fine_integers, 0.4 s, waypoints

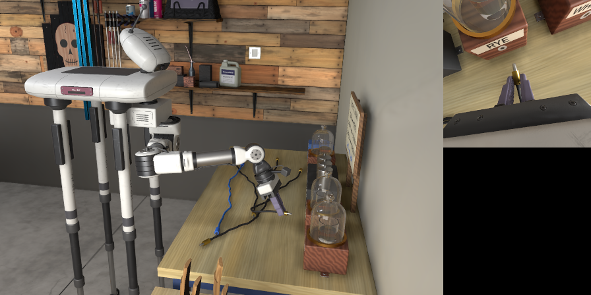R 760 -296 63, 45 -6 -89, -13 -99 0, 14. Base. Camera 822 -1597 728, -20 93 -32, 98 21 1
75972,-29625,6260,30192,-2009,7319,1404,0,0,0

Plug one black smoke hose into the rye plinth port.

78744,-28503,4970,30541,-170,7400,0,-25,13,3
